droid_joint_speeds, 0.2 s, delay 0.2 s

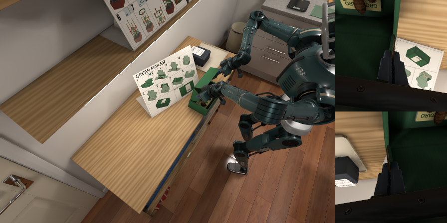R joints 93 27 -101 116 53 -86 99, 475 -70 1003, 57 -7 -82, 10 100 -1, 2. L joints 123 34 -141 110 70 -29 62, 536 142 1002, 52 -24 -82, 45 89 2, 2. Torso joints 439. Base. Camera 496 814 1863, 17 -50 -85, -95 -32 0

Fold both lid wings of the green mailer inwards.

[-0.03, -0.21, -0.25, 0.17, -0.45, -0.26, 0.53, 1.00, -0.53, 0.39, 0.42, 0.39, -1.21, -0.48, 0.70, 1.00, -0.001, 0.000, 0.000, 0.00]
